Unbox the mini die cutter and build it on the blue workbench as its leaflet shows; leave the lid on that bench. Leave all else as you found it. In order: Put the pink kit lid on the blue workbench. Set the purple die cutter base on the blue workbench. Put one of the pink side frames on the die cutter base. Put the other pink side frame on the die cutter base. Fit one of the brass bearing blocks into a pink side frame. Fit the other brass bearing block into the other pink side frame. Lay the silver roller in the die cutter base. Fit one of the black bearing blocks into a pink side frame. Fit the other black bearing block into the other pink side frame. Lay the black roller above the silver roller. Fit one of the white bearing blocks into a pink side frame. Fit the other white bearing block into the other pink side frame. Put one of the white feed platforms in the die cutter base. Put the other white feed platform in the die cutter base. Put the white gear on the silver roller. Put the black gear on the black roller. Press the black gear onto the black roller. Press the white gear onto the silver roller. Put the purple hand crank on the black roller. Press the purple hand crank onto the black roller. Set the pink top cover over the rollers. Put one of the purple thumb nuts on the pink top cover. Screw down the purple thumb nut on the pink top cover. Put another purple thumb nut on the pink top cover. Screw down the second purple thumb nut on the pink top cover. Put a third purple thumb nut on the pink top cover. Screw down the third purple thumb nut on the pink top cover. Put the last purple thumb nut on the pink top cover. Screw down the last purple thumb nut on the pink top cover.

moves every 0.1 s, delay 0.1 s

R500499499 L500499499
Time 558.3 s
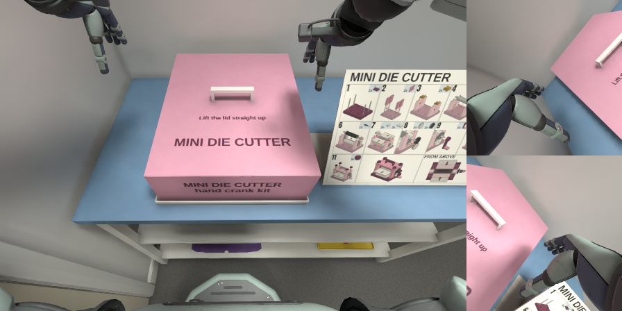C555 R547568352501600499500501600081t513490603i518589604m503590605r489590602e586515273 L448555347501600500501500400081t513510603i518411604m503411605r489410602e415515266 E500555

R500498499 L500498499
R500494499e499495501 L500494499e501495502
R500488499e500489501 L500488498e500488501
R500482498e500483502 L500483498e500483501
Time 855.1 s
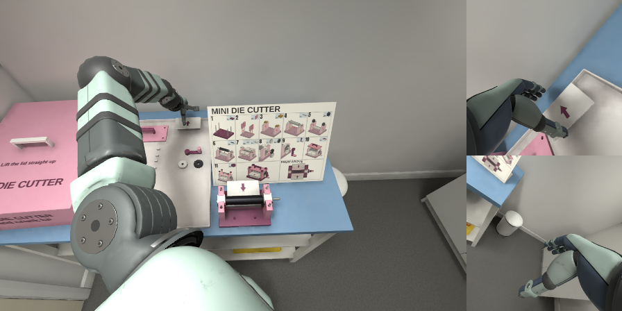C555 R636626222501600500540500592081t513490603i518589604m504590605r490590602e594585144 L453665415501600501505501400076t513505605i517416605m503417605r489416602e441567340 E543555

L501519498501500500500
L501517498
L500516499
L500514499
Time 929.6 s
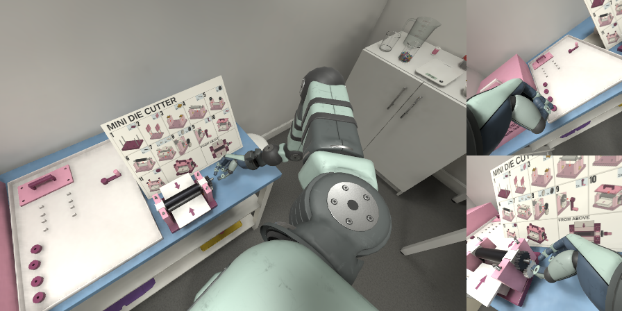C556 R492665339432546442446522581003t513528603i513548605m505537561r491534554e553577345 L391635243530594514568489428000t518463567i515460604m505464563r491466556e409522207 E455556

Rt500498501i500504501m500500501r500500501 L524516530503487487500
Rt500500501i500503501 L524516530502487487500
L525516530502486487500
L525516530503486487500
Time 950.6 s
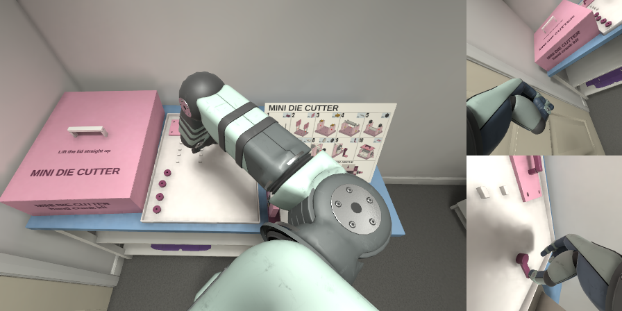C556 R503674382552586500502499600021t513516604i513563605m505536562r492534556e491571329 L373623219502600500542499409000t518464568i515463604m505464563r491466556e413517198 E455556

R502517500
R502515499
R501509499
R501503500
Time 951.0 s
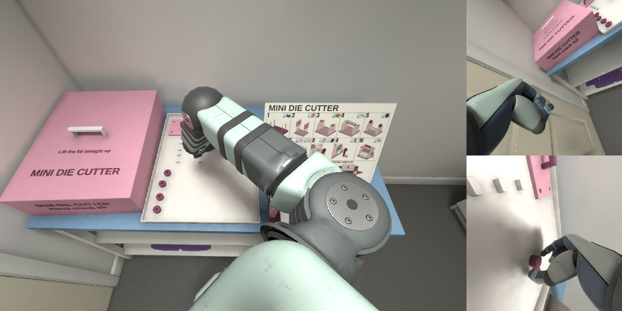C556 R503680382552585500502499600021t513516604i513563605m505536562r492534556e491577328 L373623219502600500542499409000t518464568i515463604m505464563r491466556e413517198 E455556

hold
Ri500498500
Rt500504500i500495500
Ri500495500
Rt500504500i500495500
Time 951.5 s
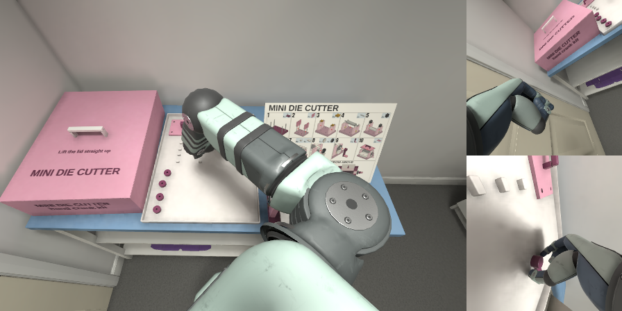C556 R503680382552586500502499600017t513518604i513559605m505536562r492534556e491577329 L373623219502600500542499409000t518464568i515463604m505464563r491466556e413517198 E455556

Rt500504500i500495500
Rt500504500i500495500
Rt500504500i500495500
Rt499504500i500494500
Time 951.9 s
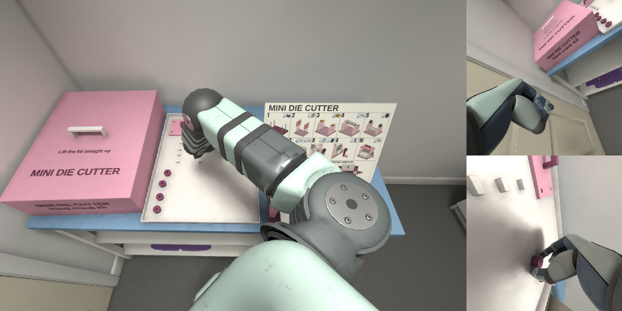C556 R503680382552586500502499600010t513522604i513554606m505536562r492534556e491577329 L373623219502600500542499409000t518464568i515463604m505464563r491466556e413517198 E455556

Rt500504500i501494500
Rt500503499i500496499
Rt501508498i501492497m500500498r500500498
Rt501509497i501491496m500500497
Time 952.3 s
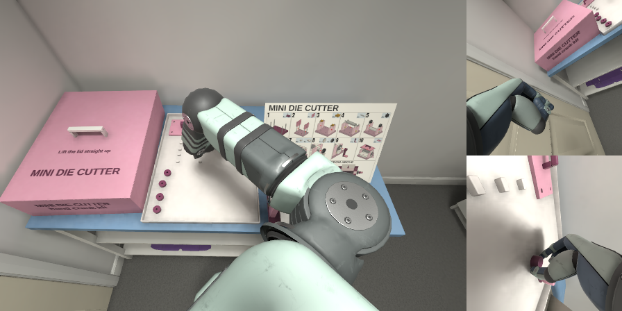C556 R503680382552586500502499600008t513523605i513552606m505537562r492534555e491577329 L373623219502600500542499409000t518464568i515463604m505464563r491466556e413517198 E455556

Rt501511497i502490497r500500497
Rt501511497m500500497
Ri502490497m500500497r500500498
Rr500500498
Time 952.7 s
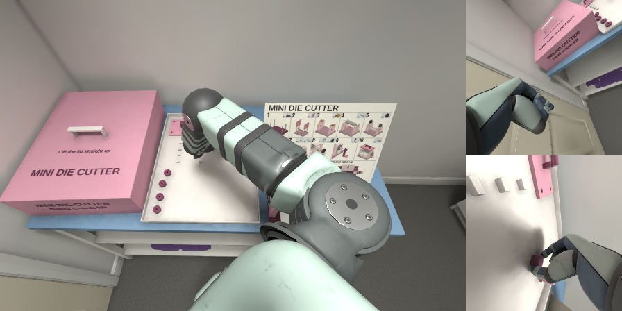C556 R503680382552586500502499600007t513524604i514551605m505537558r492534552e491577329 L373623219502600500542499409000t518464568i515463604m505464563r491466556e413517198 E455556

Rt501511497i501489496m500500497r500500498
R501498500r500500498
R501489499t501512497m500500498r500500498
R501480499m500500498r500501498
R499477497501498504500i502489497m500500498r500501498
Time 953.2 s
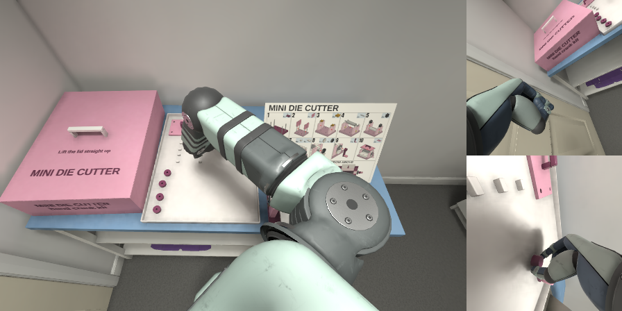C556 R503677382552586500501499600007t513524604i513551605m505537555r492534550e491573329 L373623219502600500542499409000t518464568i515463604m505464563r491466556e413517198 E455556

R497479493501495509500i502488496m500501498
R496483490501492513500
R495485488501491516500t502513497r500501499
R495486488500491517500i502487496
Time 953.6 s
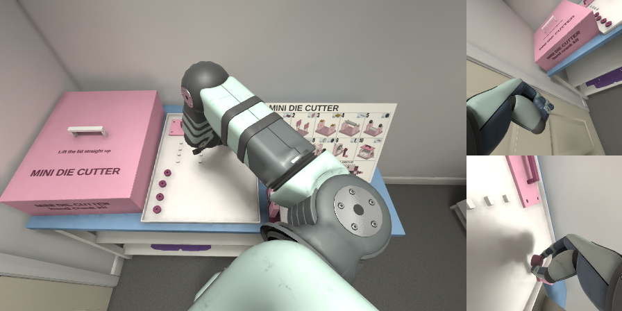C556 R501669379539592505493497600007t513525604i513551605m505538553r492535548e495559331 L373623219502600500542499409000t518464568i515463604m505464563r491466556e413517198 E455556

R494487488500491517500
R494487488501491517500t501513496r500501499
R495486488501491517500
R495487488501491517500
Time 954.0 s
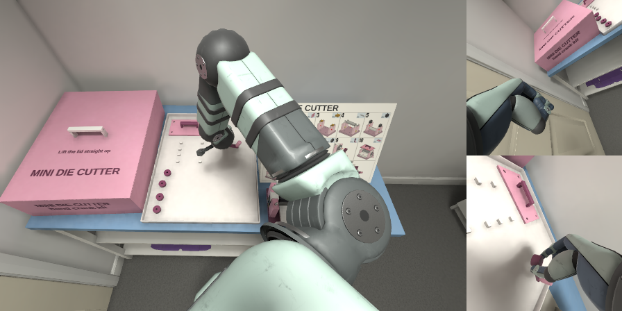C556 R497664374513599509481493598007t514525604i513551606m505538553r491536547e504549334 L373623219502600500542499409000t518464568i515463604m505464563r491466556e413517198 E455556

R495488488501490517500
R495488488500490517500
R495487488499491516500
R494487488498491517500
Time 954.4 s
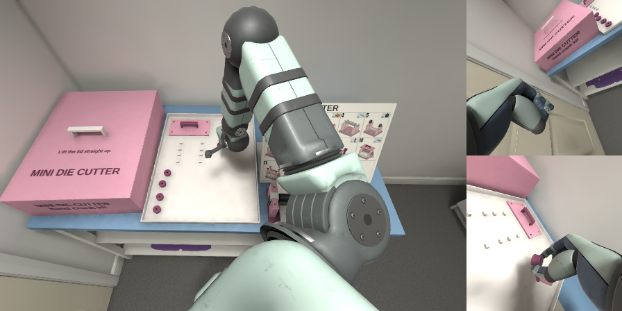C556 R494659369487599510470487594007t514525604i513552606m505538553r491536547e516544338 L373623219502600500542499409000t518464568i515463604m505464563r491466556e413517198 E455556

R494487488496491517500
R494486489494490516500
R493486489492490515500
R493486490490490514500
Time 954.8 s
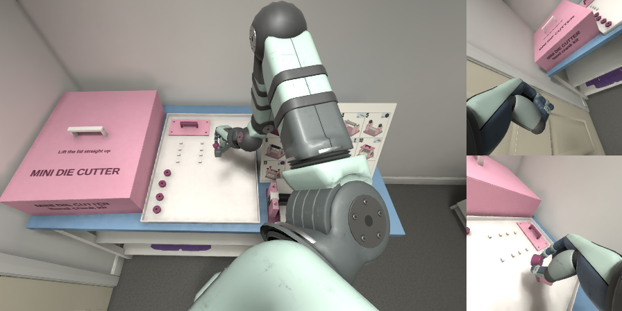C556 R490653364464593500461485591007t514525604i513552606m505538553r491536547e527546341 L373623219502600500542499409000t518464568i515463604m505464563r491466556e413517198 E455556

R493487490488490513500
R493488489488490512500
R493488489488491511500
R493488490488491511500
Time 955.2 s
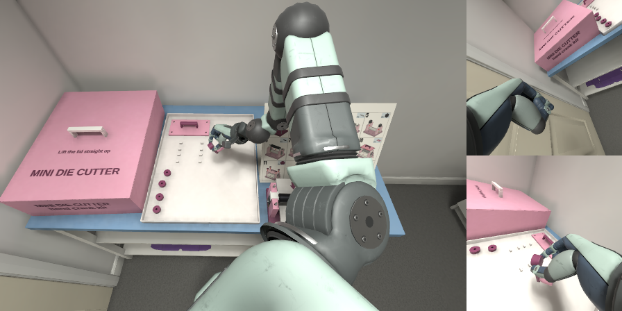C556 R486648359449584479450492586007t514525604i513552606m505538553r491536547e535547342 L373623219502600500542499409000t518464568i515463604m505464563r491466556e413517198 E455556

R493488490488491512500
R493488490488491512500
R493488490488490511500
R493489490488491511500
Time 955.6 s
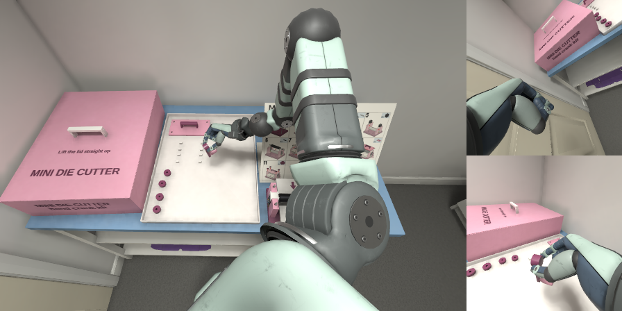C556 R483642354441568457440498580007t514525604i513552606m505538553r491536547e540550344 L373623219502600500542499409000t518464568i515463604m505464563r491466556e413517198 E455556

R494490490489492511500
R495491492491493509500t499512496i502486495
R496494494494495506500
R498497497497497503500
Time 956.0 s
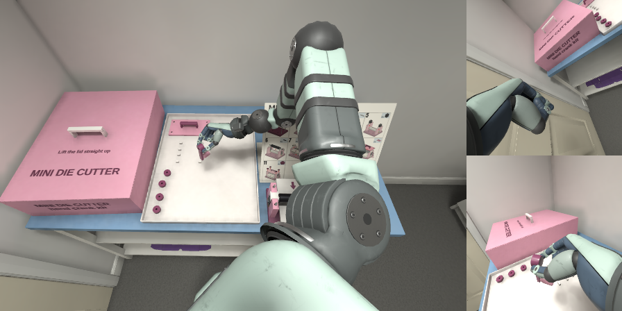C556 R480638350438552441431500573007t513525604i513551606m505538553r491536547e543556345 L373623219502600500542499409000t518464568i515463604m505464563r491466556e413517198 E455556

hold
R501499499t502513496
hold
hold
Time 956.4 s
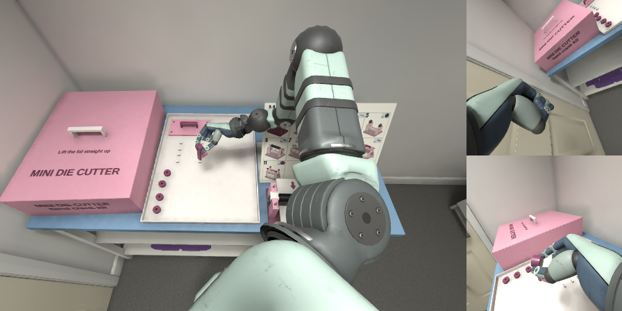C556 R479637349438550439430501571007t512525604i513551605m505538553r491536547e543556345 L373623219502600500542499409000t518464568i515463604m505464563r491466556e413517198 E455556

hold
B500500497
B498499490
B496498479
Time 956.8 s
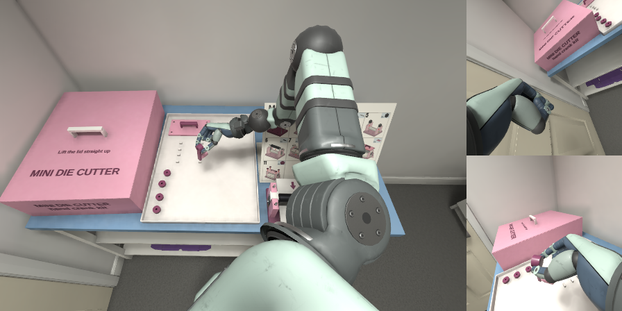C556 R479637350438550439430501571007t512525604i513551605m505538553r491536547e544556345 L373623219502600500542499409000t518464568i515463604m505464563r491466556e413517198 E455556

B495498467
B494498456
B492497447
B490496438
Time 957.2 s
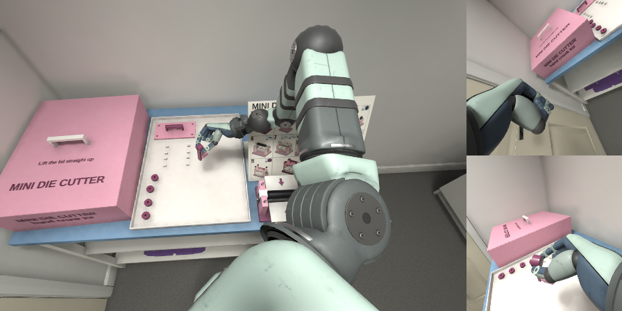C556 R480637349438550439430501571007t512525604i513551605m505538553r491536547e546556344 L373623219502600500542499409000t518464568i515463604m505464563r491466556e413517200 E455556

B489495432
B488495427
B488496424
Rt503512496 B488496421
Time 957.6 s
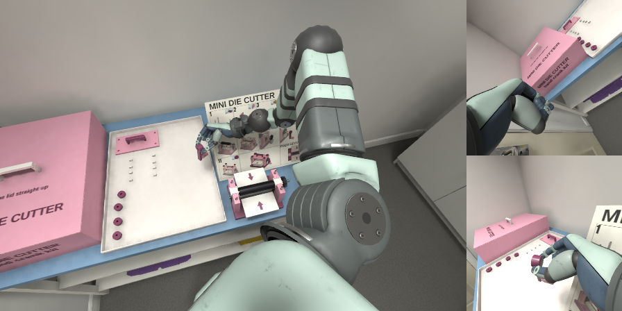C556 R480637349438550439430501571007t512525604i513551605m505538553r491536547e547556343 L373623219502600500542499409000t518464568i515463604m505464563r491466556e413517200 E455556

B488495421
B488495424
B488496427
B489496432
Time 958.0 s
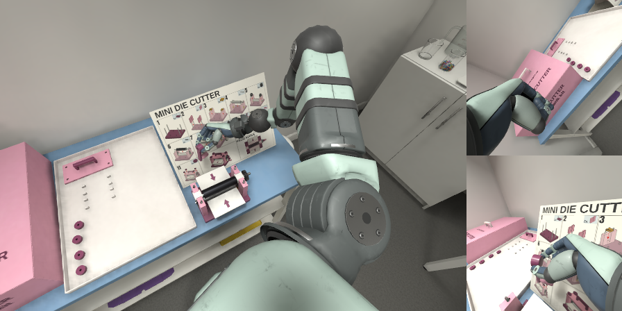C556 R479637349438550439430501571007t514525604i513551605m505538553r491536547e547556344 L373623219502600500542499409000t518464568i515463604m505464563r491466556e413517200 E455556

B490496439
B492497447
B493498456
B495498466
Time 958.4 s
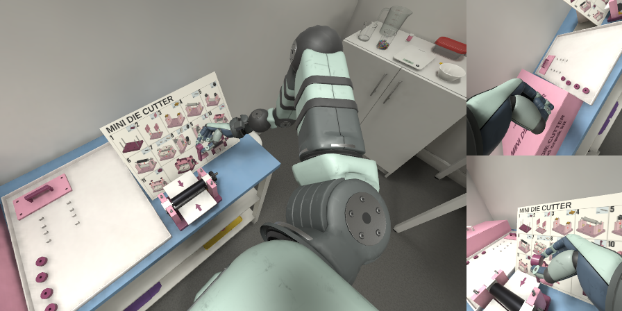C556 R479637349438550439430500571007t514525604i513551605m505538553r491536547e544556344 L372623219502600500542499409000t518464568i515463604m505464563r491466556e412517199 E455556

Rt500512497 B497498478
B499499490
hold
hold
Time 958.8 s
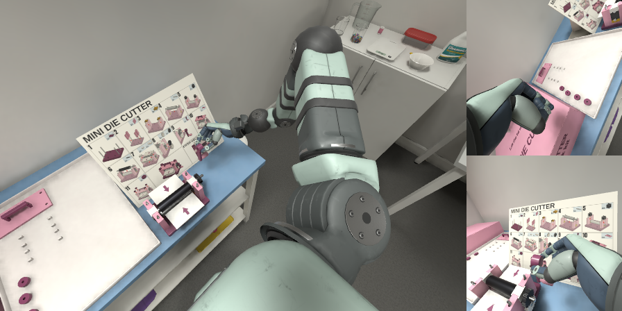C556 R479637350438550439430500571007t513525604i513551605m505538553r491536547e542556345 L372623219502600500542499409000t518464568i515463604m505464563r491466556e412517198 E455556

hold
hold
hold
hold
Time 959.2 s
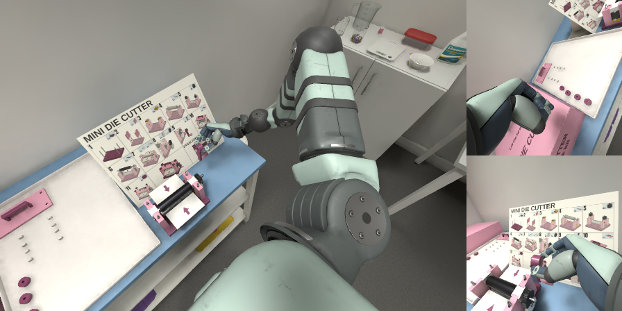C556 R479637349438550439430501571007t513525604i513551605m505538553r491536547e543556345 L373623219502600500542499409000t518464568i515463604m505464563r491466556e413517198 E455556

hold
hold
R503509499
R507521499
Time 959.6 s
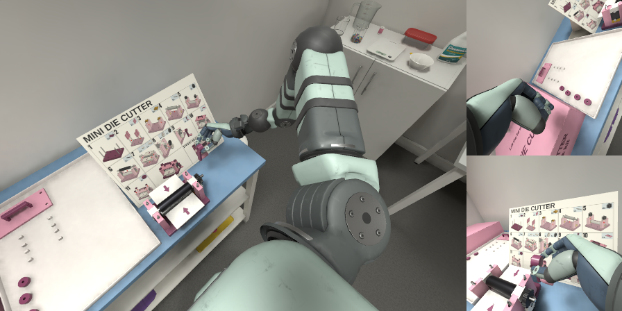C556 R479638350438550439430500571007t513525604i513551605m505538553r491536547e543558345 L373623219502600500542499409000t518464568i515463604m505464563r491466556e413517198 E455556

R511533499
R513541499
R514545499
R512541498
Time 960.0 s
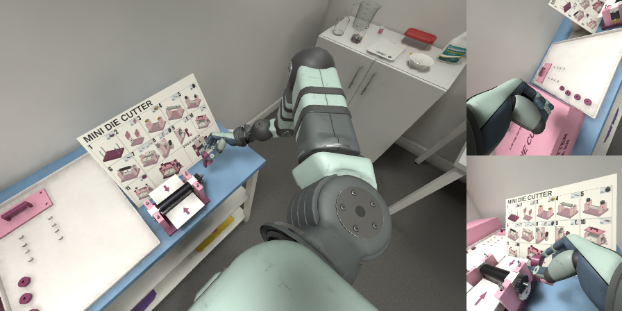C556 R484653349439550439430501571007t513525604i513551605m505538553r491536547e544574346 L373623219502600500542499409000t518464568i515463604m505464563r491466556e413517198 E455556

R504527493
R495513489
R494504492
R497500496
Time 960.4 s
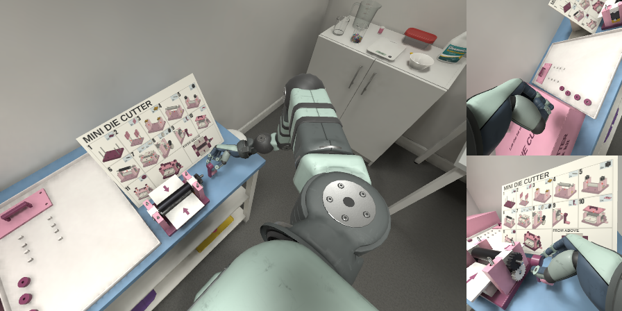C556 R484664346438550439430500571007t513525604i513551605m505538553r491536547e543582346 L373623219502600500542499409000t518464568i515463604m505464563r491466556e413517198 E455556

hold
R501499499
R501500499
R500500498501501500500
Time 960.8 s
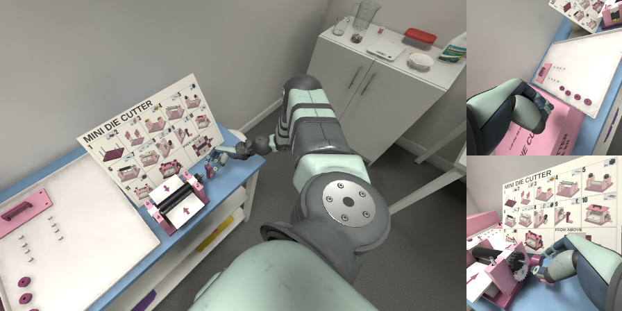C556 R484664346438550439430501571007t513525604i513551605m505538553r491536547e543582346 L373623219502600500542499409000t518464568i515463604m505464563r491466556e413517198 E455556

R498501496502501499500
R497501494
R497501494502501498500
R498501495503501498500
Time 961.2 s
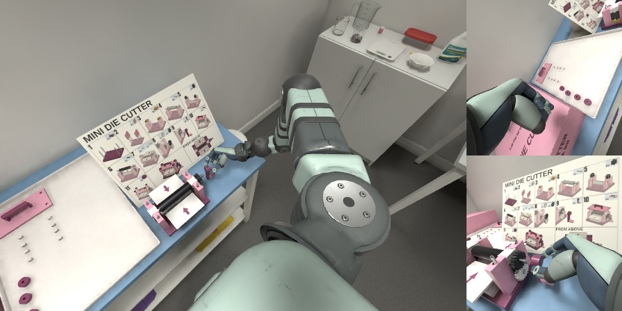C556 R483664345438552440431500572007t513525604i513551605m505538553r491536547e542581346 L373623219502600500542499409000t518464568i515463604m505464563r491466556e413517198 E455556

R498501496
R498501495502500499500
R498501495502501499500
R497500495
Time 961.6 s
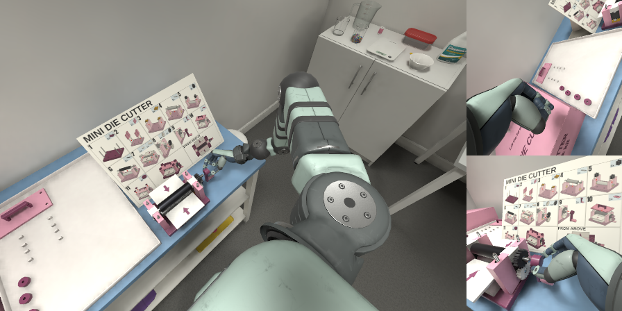C556 R482665343439555443431499573007t513525604i513551605m505538553r491536547e540580346 L373623219502600500542499409000t518464568i515463604m505464563r491466556e413517198 E455556

R497500495
R497499496
R497499496
R497499495
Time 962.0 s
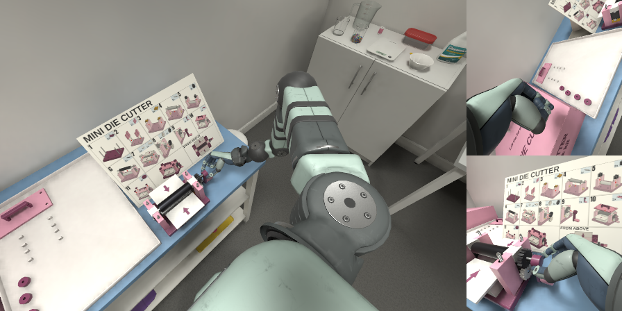C556 R481665342439556444432499573007t513525604i513551605m505538553r491536547e539580346 L373623219502600500542499409000t518464568i515463604m505464563r491466556e413517198 E455556

R497499495
hold
hold
hold
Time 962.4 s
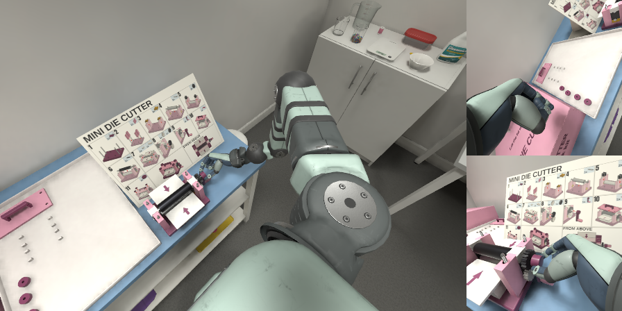C556 R479665340439556444432499573007t513525604i513551605m505538553r491536547e539580346 L373623219502600500542499409000t518464568i515463604m505464563r491466556e413517198 E455556

Rt500507498i501493498
R500500499t501500500i500499500
Rt500499500i500501500
hold
Rt500499500i500501500
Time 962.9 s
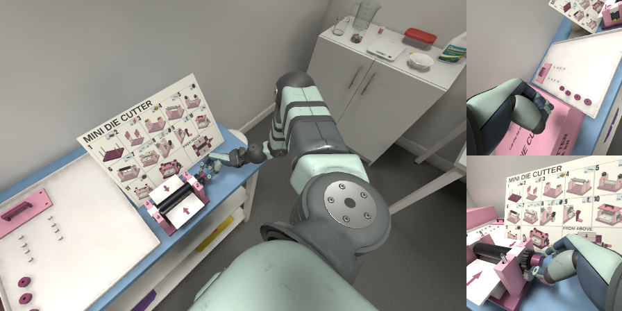C556 R479665340439556444432499573010t513523604i513552606m505538553r491536547e539580346 L373623219502600500542499409000t518464568i515463604m505464563r491466556e413517198 E455556

Ri500501500
Rt500496500i500504500
Rt500497500i500503500
Rt500498500i500504500m500500502r500499502
Rt500501500m500499506r500499504
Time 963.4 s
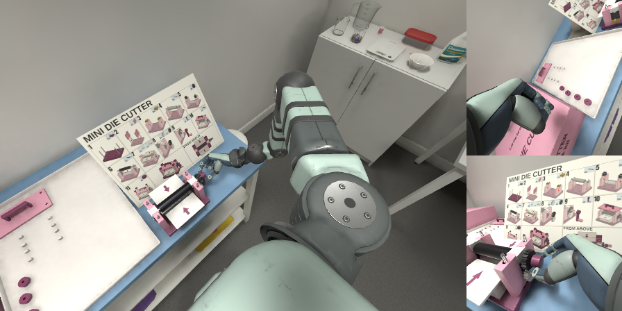C556 R479665340439556444432499573015t513520604i513556606m505538553r491536547e539580346 L373623219502600500542499409000t518464568i515463604m505464563r491466556e413517198 E455556

R505498504m500498506r500499505
R513496512m500499506r500499505
R519495517m500500504r500499504
R520495517r500499504
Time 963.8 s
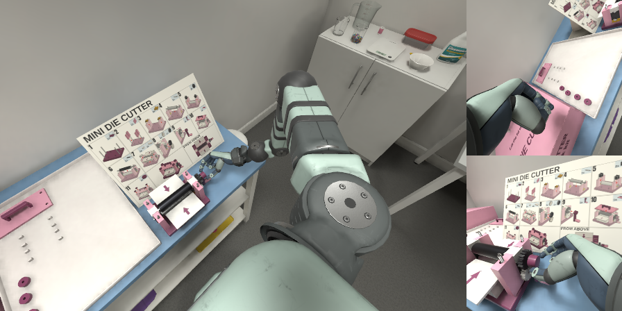C556 R483665344439556444432499573014t513521604i513558606m505536560r492535552e542579346 L373623219502600500542499409000t518464568i515463604m505464563r491466556e413517198 E455556

R515496513
R507497506m500500501
hold
hold
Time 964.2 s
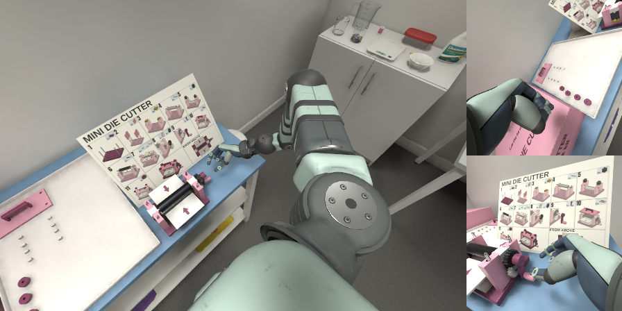C556 R487663348439555444432499573014t513521604i513558606m505536562r492534555e544579346 L373623219502600500542499409000t518464568i515463604m505464563r491466556e413517198 E455556

hold
hold
hold
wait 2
Rt503502500i500502500m500500501
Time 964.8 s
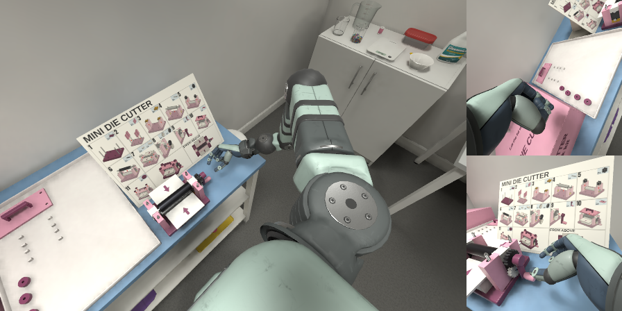C556 R487663348439555444432499573014t513521604i513558606m505536562r492534555e544579346 L373623219502600500542499409000t518464568i515463604m505464563r491466556e413517198 E455556

Rt523513498i500516500m499500512r500499506
Rt539529487i502539493m498524538r499507528
R500499499t539544473i506553481m496568538r496542545
Rt519551463i508543480m499586514r494579527
Rt496542468i508526482m500568490r495581499
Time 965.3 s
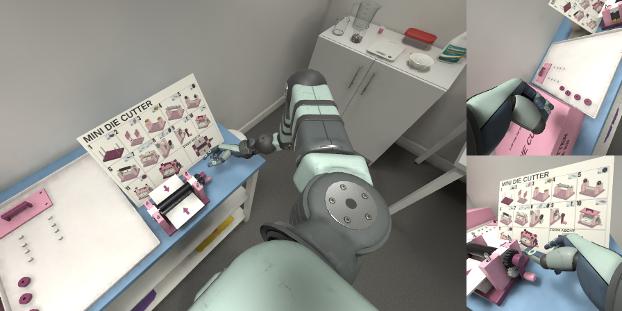C556 R487663348439555444432499573023t556553589i516603596m503575606r490552595e544579346 L373623219502600500542499409000t518464568i515463604m505464563r491466556e413517198 E455556

Rt488526480r497551481
Rt493509493i501501498m501508494
Rt497496503i495485513m500484509r500498500
Rt495482511i492457522m500443513r502460516
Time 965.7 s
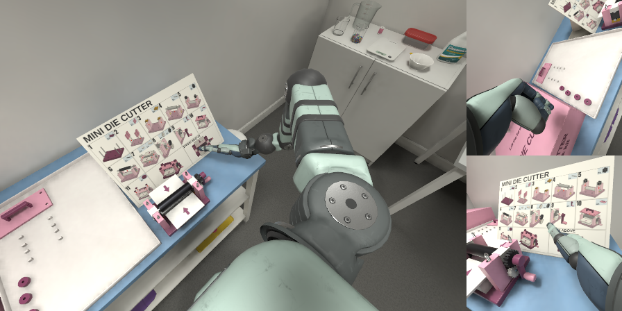C556 R487663348439555444432499573021t550586562i522616587m503624591r486618586e544579346 L373623219502600500542499409000t518464568i515463604m505464563r491466556e413517198 E455556

Rt486470511i494434517m501419486r505425499
Rt476462503i497441506m502433464r506423467
Rt475467495m502467463r503455453
Rt483478496
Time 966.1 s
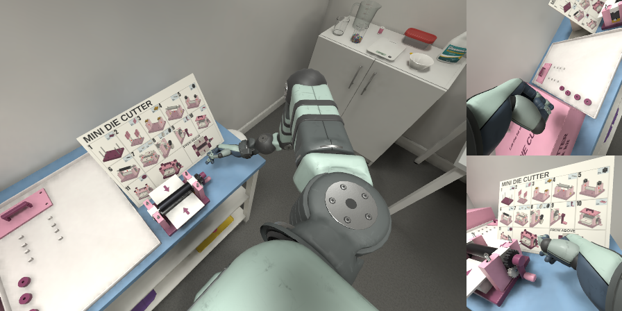C556 R487663348439555444432499573000t532554573i514547606m505540577r491537577e544579346 L373623219502600500542499409000t518464568i515463604m505464563r491466556e413517198 E455556

Rt492490498m500498494
Rt495496498i500501501m500500495
R501500499499501499500t496499497i500501501 L503501502500498499500
R500500498496504497500t498499498 L508504508501495496500
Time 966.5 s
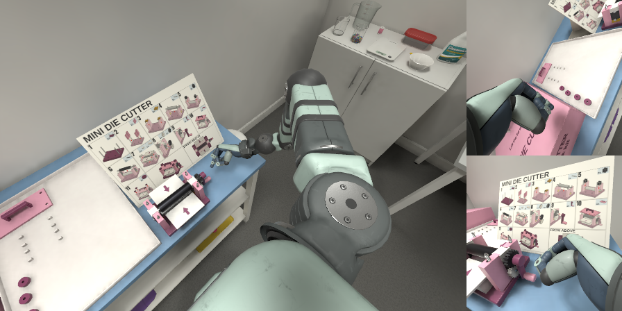C556 R487663348439556444432499573000t521538570i515540605m505536564r491534556e544578346 L373623219502600500542499409000t518464568i515463604m505464563r491466556e413517198 E455556

R500500498493507496500 L513508516502492493500
R500500498490509495500t499500499 L518512522503489491500
R501500498488511494500t499500498 L521514526503487489500
R500500498487512493500 L522514527503486489500
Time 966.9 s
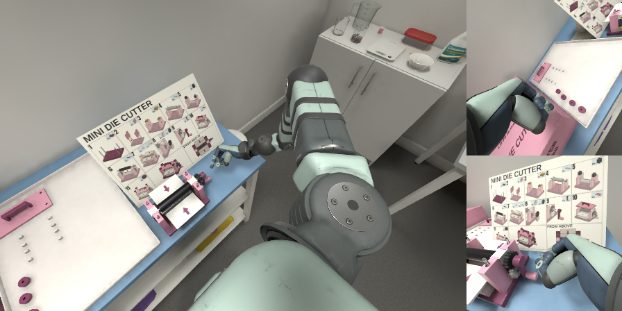C556 R487664348436553444441512580000t519537569i515540604m505537562r491534556e544574346 L379627227514599504554496416000t518464568i515463604m505464563r491466556e412518203 E455556

R500500498487511493500t499500499 L522514527503485489500
R500500498487511493500 L522514527503485488500
R500501498487512493500 L522514527503486488500
R500501497487512494500 L522515527503486488500
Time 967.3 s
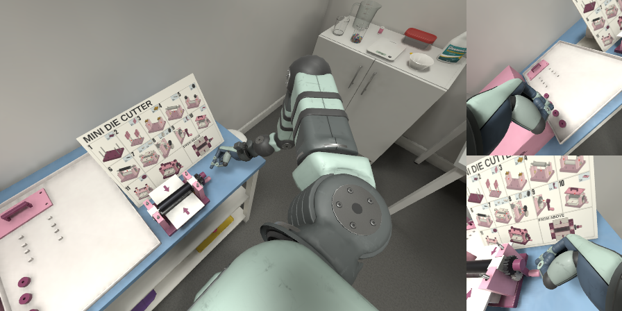C556 R487664347432549446458534584000t518537568i515539604m505537562r491534556e543569346 L389634239529595513570488429000t518464568i515463604m505464563r491466556e410521210 E455556

R500500497486511494500 L522515527503486489500
R500500498486511494500 L522514526503486489500
R500500498487511495500 L522514526504486489500
R500500497487512495500 L522515526504485488500
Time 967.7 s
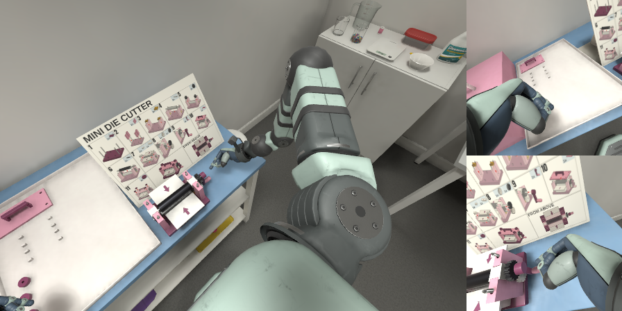C556 R486664347427545449476554581000t518537568i515539604m505537562r491534556e543565346 L399640252541588524580478445000t518464568i515463604m505464563r491466556e409526218 E455556

R500500497487512495500 L522515527504485488500
R500500497487511495500 L522515527503486489500
R500500498489509496500 L522515526504486489500
R500500498491507497500 L523515526504486489500e502518526
